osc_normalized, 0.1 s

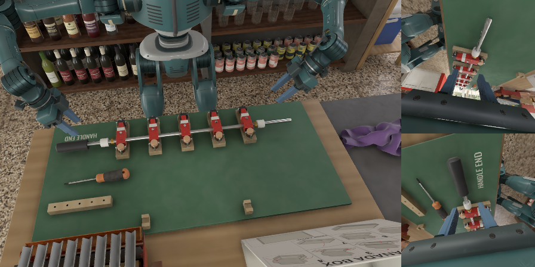R 429 -352 953, 0 36 -93, -100 -2 0, 46. L 415 306 987, 0 -61 -79, 100 0 0, 44. Base. Camera 1060 -48 1655, -61 9 -79, 15 99 0

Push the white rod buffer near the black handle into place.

[0.017, 0.096, -0.084, -0.006, 0.001, -0.006, 0.16, 0.000, 0.000, 0.000, 0.000, 0.000, 0.000, 0.20, 0.000, 0.000, 0.000]
